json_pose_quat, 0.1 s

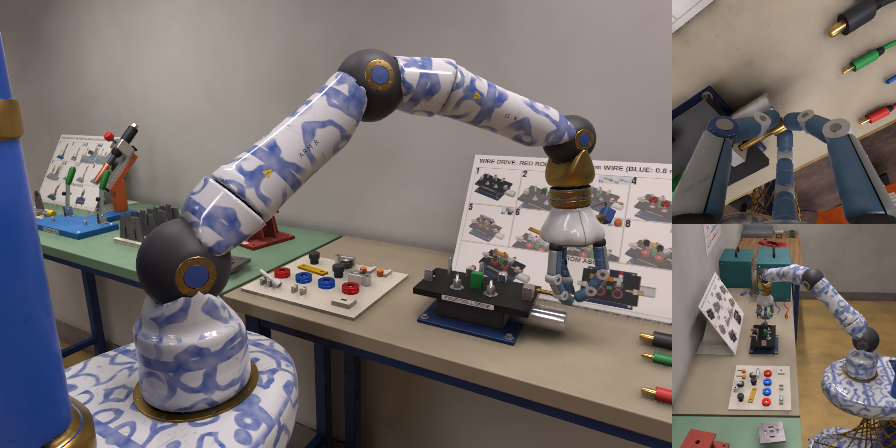R 502 -400 73, 0 -13 -99, -87 -50 6, 8, tips 0 -13 145, 7 4 143, -12 8 145. Base. Camera -300 -450 389, 82 52 -26, 53 -85 -2
{"arm": {"position": [0.502, -0.400, 0.073], "rotation": [0.055, 0.864, -0.499, 0.034], "gripper": 0.008, "thumb": [0.000, -0.013, 0.145], "index": [0.007, 0.004, 0.143], "middle": [-0.012, 0.008, 0.145]}, "base": [0.000, 0.000, 0.000]}

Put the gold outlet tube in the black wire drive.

{"arm": {"position": [0.498, -0.400, 0.069], "rotation": [0.056, 0.864, -0.499, 0.035], "gripper": 0.000, "thumb": [-0.001, 0.001, 0.137], "index": [0.004, 0.003, 0.142], "middle": [0.002, -0.010, 0.133]}}
